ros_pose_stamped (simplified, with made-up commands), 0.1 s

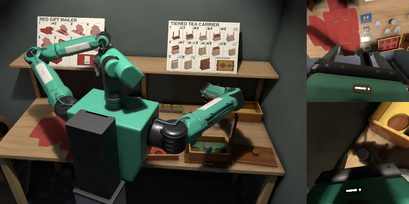R 862 -293 878, 65 -9 -75, -41 -88 -25, 70. L 423 252 1182, 0 0 -100, 0 -100 0, 110. Base. Camera -713 -457 1868, 78 30 -55, 36 -93 1
right_pose: {position: {x: 0.8617, y: -0.2935, z: 0.8778}, orientation: {x: -0.904, y: 0.245, z: -0.348, w: 0.046}}
right_gripper: {position: 0.0696}
left_pose: {position: {x: 0.4229, y: 0.2519, z: 1.1824}, orientation: {x: 1.000, y: -0.001, z: -0.001, w: 0.001}}
left_gripper: {position: 0.1100}
base: {forward: 0.0000, left: 0.0000, turn_left: 0.000}

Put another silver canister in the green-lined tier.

right_pose: {position: {x: 0.8636, y: -0.2959, z: 0.8639}, orientation: {x: -0.918, y: 0.243, z: -0.311, w: 0.027}}
left_pose: {position: {x: 0.4228, y: 0.2519, z: 1.1825}, orientation: {x: 1.000, y: -0.001, z: -0.001, w: 0.001}}
